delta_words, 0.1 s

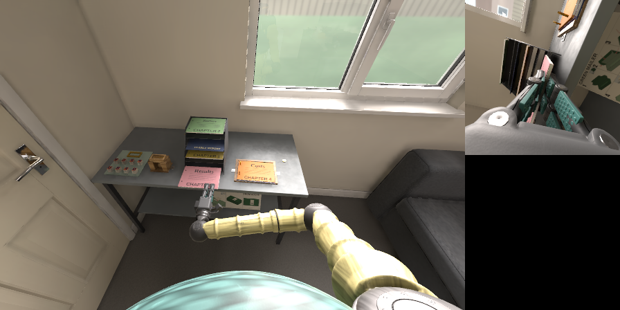R -119 763 572, 8 2 100, 0 100 -2, 6. Base. Head -11 43. Camera 808, 0 68 73, 100 0 0

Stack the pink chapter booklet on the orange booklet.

R right 1 up 1 near 40 tipaway 0 close 6 B500500500
